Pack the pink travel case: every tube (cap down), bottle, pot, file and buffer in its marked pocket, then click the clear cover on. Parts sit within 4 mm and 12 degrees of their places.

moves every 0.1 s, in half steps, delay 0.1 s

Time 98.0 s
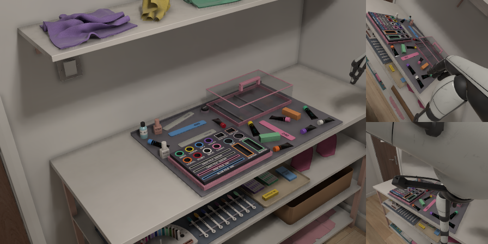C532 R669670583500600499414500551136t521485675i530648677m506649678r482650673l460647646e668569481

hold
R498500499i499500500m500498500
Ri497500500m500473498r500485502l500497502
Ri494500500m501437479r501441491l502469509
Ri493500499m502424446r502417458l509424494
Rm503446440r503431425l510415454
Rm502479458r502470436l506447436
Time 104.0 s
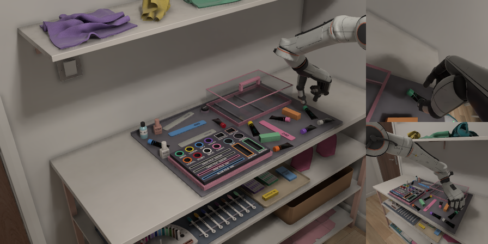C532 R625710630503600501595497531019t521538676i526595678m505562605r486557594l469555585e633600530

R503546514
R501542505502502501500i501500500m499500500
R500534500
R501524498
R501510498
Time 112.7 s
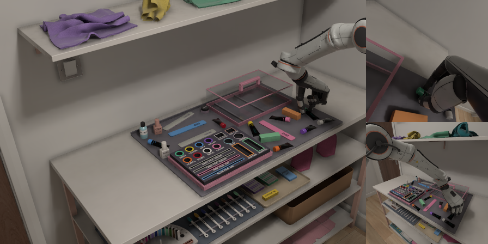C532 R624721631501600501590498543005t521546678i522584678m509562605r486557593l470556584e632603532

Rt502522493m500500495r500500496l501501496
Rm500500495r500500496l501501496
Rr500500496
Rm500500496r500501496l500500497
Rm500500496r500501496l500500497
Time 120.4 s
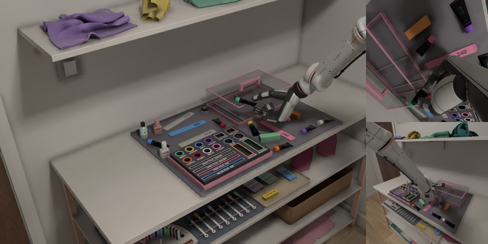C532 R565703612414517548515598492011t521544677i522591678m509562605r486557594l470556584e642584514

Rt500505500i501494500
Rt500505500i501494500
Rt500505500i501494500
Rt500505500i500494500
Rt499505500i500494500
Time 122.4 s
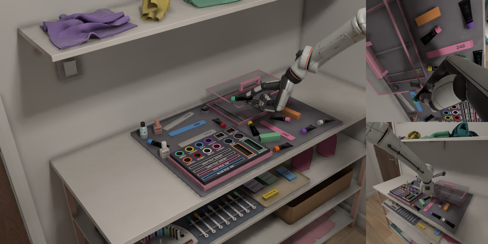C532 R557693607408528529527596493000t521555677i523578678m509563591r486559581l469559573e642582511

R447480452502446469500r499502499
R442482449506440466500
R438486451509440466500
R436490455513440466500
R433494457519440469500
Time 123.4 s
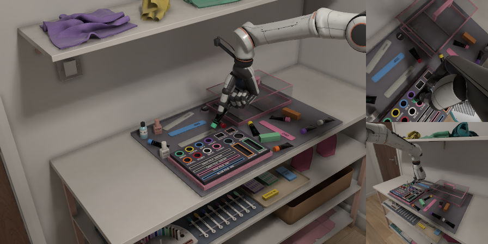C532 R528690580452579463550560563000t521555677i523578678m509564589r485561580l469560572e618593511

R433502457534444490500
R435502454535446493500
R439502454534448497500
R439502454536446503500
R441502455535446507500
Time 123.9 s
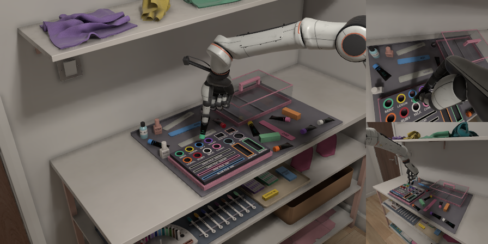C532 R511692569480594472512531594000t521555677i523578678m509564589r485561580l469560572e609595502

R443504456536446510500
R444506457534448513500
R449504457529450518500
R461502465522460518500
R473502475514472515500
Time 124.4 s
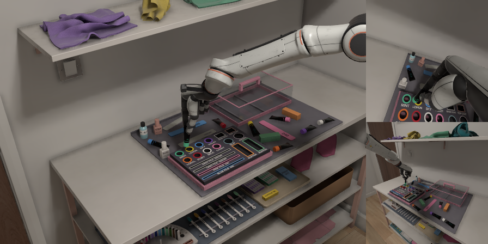C532 R495694559482598493462500592000t521555677i523578678m509564589r485561580l469560572e609591494

R488500488
R499500497500498504500
R504498500t503512496i502490497
Rt502507498i501495499r500501499
hold
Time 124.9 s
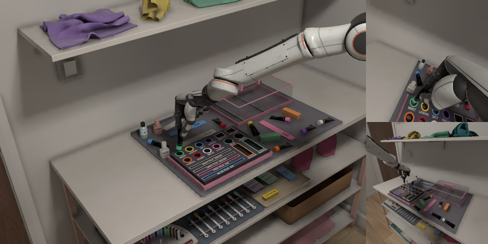C532 R491694556476597496451491586000t522555677i523578678m509564589r485561580l469560572e610590493

Rm500500501r500499500
R503500502r500499500
Rt502506498l501499501
hold
hold
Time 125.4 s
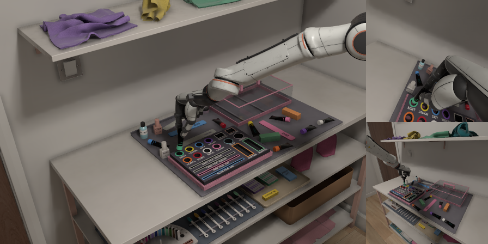C532 R491694556476597496451491587000t522555677i523579679m509564590r486560580l469559572e610590493

R503506502501500503500
R505514503500500507500
R505520503499502509500t501507498i501493498
R504518500499502509500
R503514499500500504500i501494498r500501500
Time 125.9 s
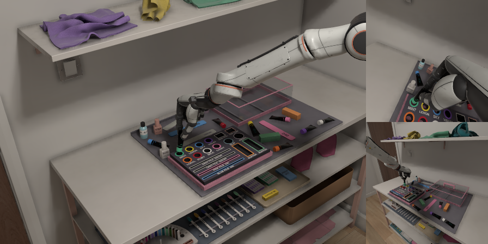C532 R491697557472596496452489587000t522555676i523579679m509564590r486560580l469559573e610590493

R503510499
R502506501501500498500
R502502501503500495500
R497500501508500491500
R497502498510500487500
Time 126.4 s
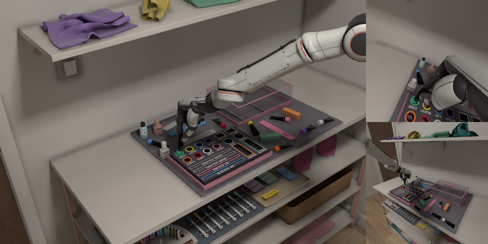C532 R491700557472596497451488587000t522555676i523578678m509564590r486561580l469559573e609591494

R492502493511500486500i500493498
R491502492511500486500i500494498
R488502488511500486500
R488506488511500486500
R492508490506500490500
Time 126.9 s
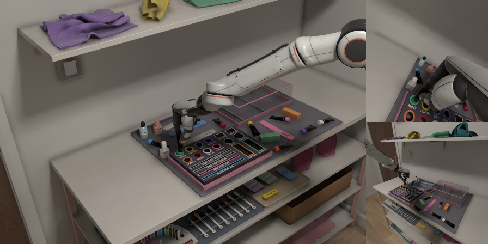C532 R489702556485599506450487585000t522555676i523578678m509564590r486561580l469559573e604594491

R498510496
R502510501i501493498
R502510501i501494498
R503506499
R503502499
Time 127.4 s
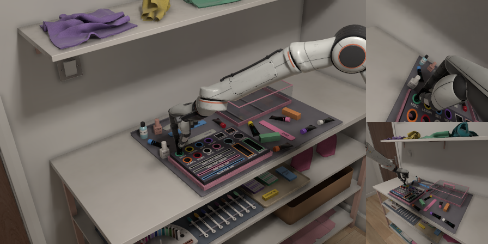C532 R488705555489599509449487585000t522555676i523578678m509564590r486561580l469559573e601597491

hold
hold
Rt500503499i500497499
Rt500499500i500499500
Ri500501500
Rt500499500i500502500
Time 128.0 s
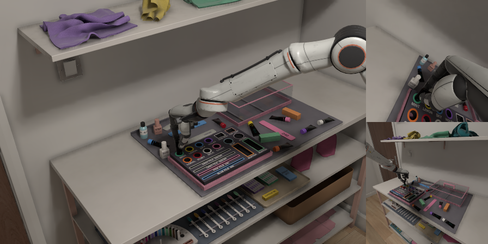C532 R488705555489599509449487585000t522554677i523579678m509564590r486561580l469559573e601597491

Rt501498500i500503500
Rt500497500i499503500
Ri499504500m500499502r500499502l500499502
Rm500497505r500497505l501498505
Ri500502500m500499504r500499504l500498504
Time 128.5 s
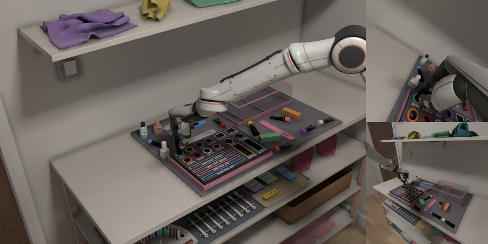C532 R488705555489599509449487585001t522550677i522582678m509564591r486561581l469558573e601597491

Rm500499510r500496506l501497505
Rr500497505l501498504
Rm499500507r500497505l501498504
R503486499m499500503r500500503l501500503
R503464499m500501503r500500502
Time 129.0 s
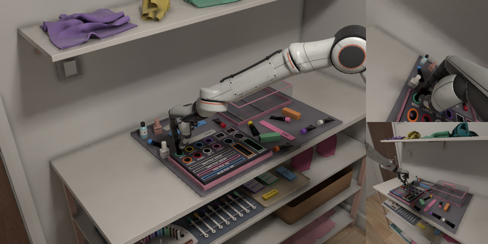C532 R488705555489599509449487585001t522550677i522584678m509561602r486556590l470554581e601597491

R503448499r500501502l501501502
R502450501r500501502l500501502
R502466501r500501502
R502482501
hold
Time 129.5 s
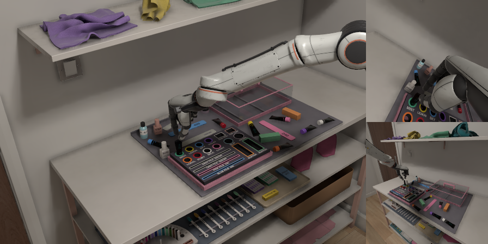C532 R488695555489599509449486585002t522550677i523584678m509562605r486557593l470555584e604594490

hold
R533502511500504500500t499497500i499502500
R569506521498508499500t500491500i499507500
R598508531497510498500t500486500i499513500
R609510536496512495500t500487500i499513500
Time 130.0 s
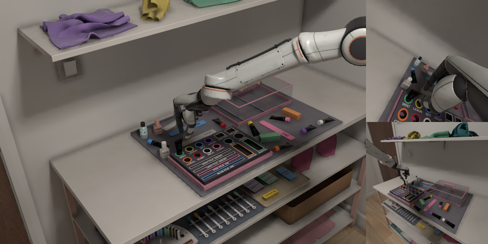C532 R495696557490599509452487587006t521547677i522586678m509562605r486557594l470555585e608591490

R614512539496514495500
R617514538496516495500
R619514539494514494500
R619512539494514494500
R617512538496514495500
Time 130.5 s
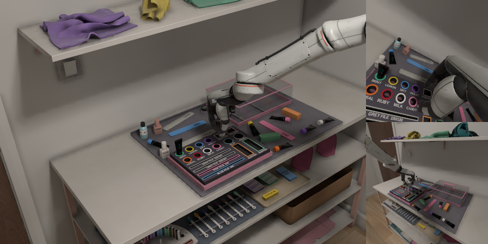C532 R526699567493600506462492592025t521534677i521599678m509562606r486557594l470555585e622581491

R617512538497516493500
R617512538496516495500
R617514538496514495500
R617514538494514494500
R609510536496514495500
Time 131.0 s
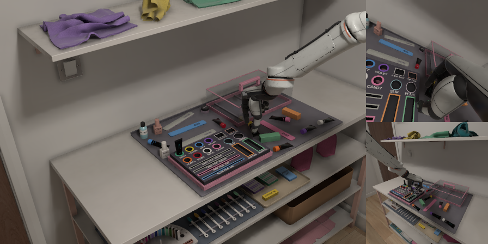C532 R558703577497600503475497597026t521534677i521599678m509562606r486557594l470555585e635576492

R588508528498512496500
R560506517498508496500
R532502510
hold
hold
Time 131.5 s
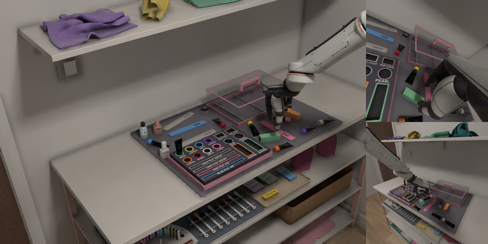C532 R578705583499600499484500599026t521534677i521599678m509562606r486557594l470555585e641574493

hold
hold
hold
R493520496
R487542494500502500500
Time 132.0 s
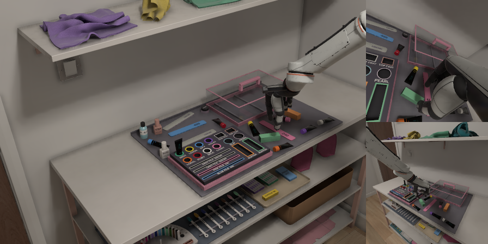C532 R578705583500600500484500599026t521534677i521599678m509562606r486557594l470555585e641574493

R489550496
R493546496
R498538496
R501528498
R501512498
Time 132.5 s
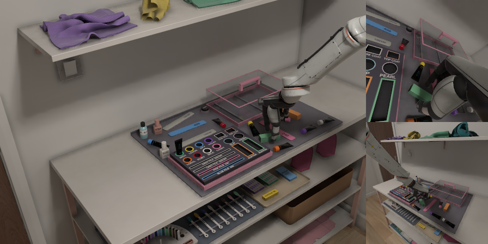C532 R575717583500600499485501599026t521534677i521599678m509562606r486557594l470555585e634578499

hold
hold
hold
Rt500504500i500496500
Rt500506500i500494500
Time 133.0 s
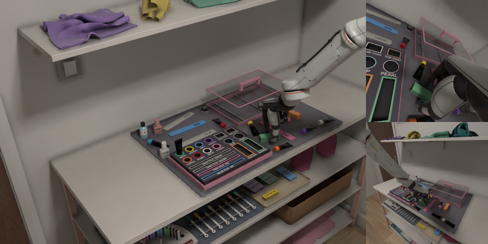C532 R575719582500600500484500599026t521534677i521599678m509562606r486557594l470555585e633579500

Rt500506500i500494500
Rt500505500i500494500
Rt500504500i500494500
Rt500504500i501493500
Rt500504500i501493500
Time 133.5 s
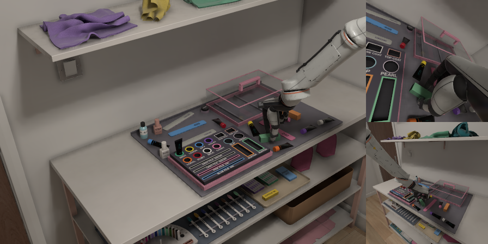C532 R575719582500600500484500599012t522542677i522589679m509562605r486557594l470555585e633579500

Rt500505500i501493500
Rt500503499i500496499
Rt500509497i501491496m500500497r500501497l500501497
Rt501514495i502486494m500499495r500500496l501501496
Rt501516495i502486495r500500496
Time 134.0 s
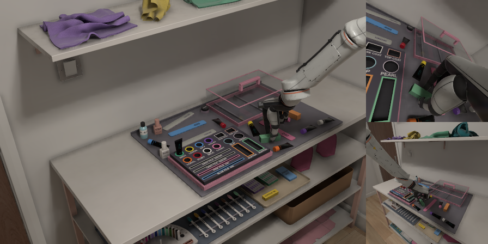C532 R575719582500600500485500599009t521544677i522585678m509562604r486557592l469556583e633579500

Ri502486496m500500495r500500496l501501496
Rm500500495r500500496
Rr500501496l501501497
Rm500500496r500501496l500501497
Rm500500496r499501496l500501497
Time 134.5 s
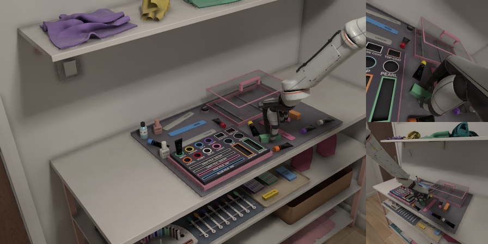C532 R575719582500600500484500599007t521545676i522585678m510562597r486558586l470558577e633579500

R502496501
R502484501m500500496r499501497l500501497
R499468497502504501500
R489458487504522500500m500501497r500502498l500501498
R476456474506542501500
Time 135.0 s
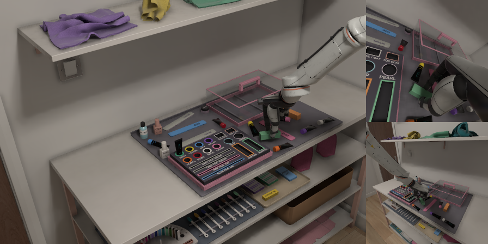C532 R575714582499600501488499599008t521545676i522585678m510562591r486559581l469559573e635578498

R464460467508556502500m499501498r500502499
R462468463509564501500
R461478460508566498500
R459484459508566498500
R459492456509566496500t502514496
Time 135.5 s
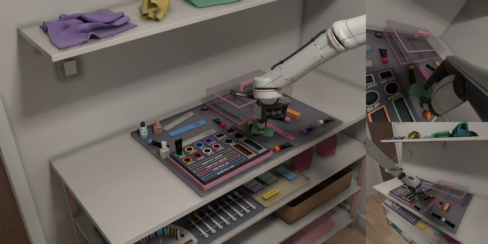C532 R565705574500599510543491590008t521545676i522585678m509564589r486561580l469560572e626580492

R460498455509566494500
R465504460506556494500
R475506468505542496500
R487506483502524497500
hold
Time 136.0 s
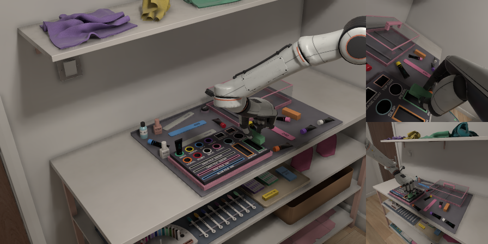C532 R557705564510598516580483557008t521545676i522585678m509564589r486561580l469560572e607593494

hold
hold
R502510504497496501500
R500522507497494501500
R500522504
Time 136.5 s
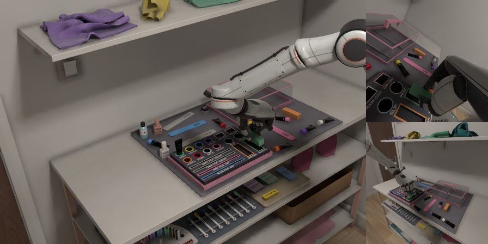C532 R556707565510598514580483557008t521545676i522585678m509564589r486561580l469560572e605595495

R500516500
R501508494
R501504491
R501500491
R501500494499500502500
